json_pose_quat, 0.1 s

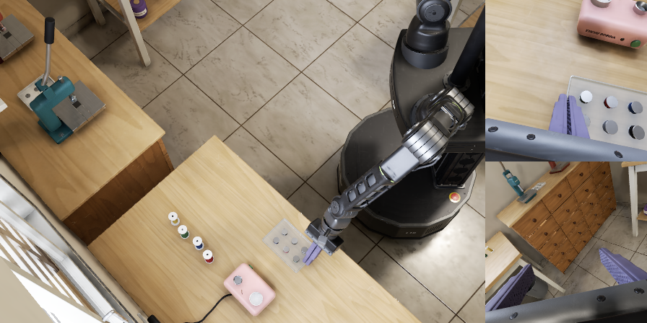R 462 -357 260, 81 26 -53, 14 -96 -26, 110. L 482 576 23, 39 39 -83, 71 -71 0, 2. Camera 579 1069 1871, 6 -42 -91, -100 -1 -6
{"right": {"position": [0.462, -0.357, 0.260], "rotation": [0.149, -0.874, 0.002, -0.462], "gripper": 0.110}, "left": {"position": [0.482, 0.576, 0.023], "rotation": [0.111, -0.884, -0.367, -0.266], "gripper": 0.002}}

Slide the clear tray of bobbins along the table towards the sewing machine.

{"right": {"rotation": [0.149, -0.874, 0.002, -0.463]}, "left": {"position": [0.452, 0.615, 0.023], "rotation": [0.112, -0.884, -0.368, -0.267], "gripper": 0.004}}
